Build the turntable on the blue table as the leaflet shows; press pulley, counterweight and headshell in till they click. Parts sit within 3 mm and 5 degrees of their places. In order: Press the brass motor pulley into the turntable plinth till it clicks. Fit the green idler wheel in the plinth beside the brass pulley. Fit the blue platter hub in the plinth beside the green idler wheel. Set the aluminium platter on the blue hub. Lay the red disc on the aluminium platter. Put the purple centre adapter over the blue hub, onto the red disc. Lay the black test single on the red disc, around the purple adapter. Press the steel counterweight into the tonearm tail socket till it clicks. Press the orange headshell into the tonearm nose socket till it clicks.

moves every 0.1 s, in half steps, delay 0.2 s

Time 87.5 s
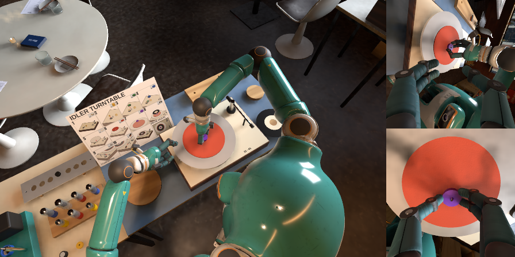C560 R501729375500600500524500597028t500478645i512522646m488524646e556661424 L470694342551564557543423548044t500531645i512470647m488470646e438671236

Rt500499500i500501500m500501500
Rt500498500i500502500m500502500
Rt500498500i500504500m500504500
Rt500496500i500505500m500505500
Rt500493501i500507501m500507501
Rt500492501i500508501m500507501
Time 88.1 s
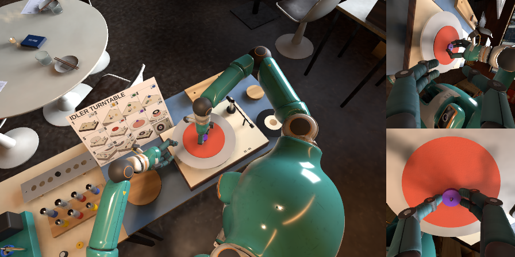C560 R501729375500600500524500597032t500476645i512523646m488525646e557661424 L470694342551564557543423548044t500531645i512470647m488470646e438671236

Rt500492501i500508501m500507501
Rt500493501i500507501m500507501
R500502500t500494501i500506501
R500480502i500505502
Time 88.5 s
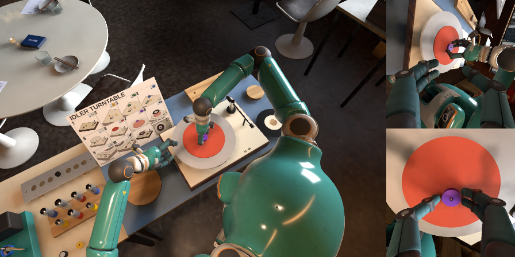C560 R501729375500600500524500597041t500470645i512528646m488529646e557661424 L470694342551564557543423548044t500531645i512470647m488470646e438671236

R507458505t500502500i500500501m500499500
R533448520t500512498i500491499m500490499
R563454539t500522494i500483496m500483496
R580464551t500502500i500497499m500498500
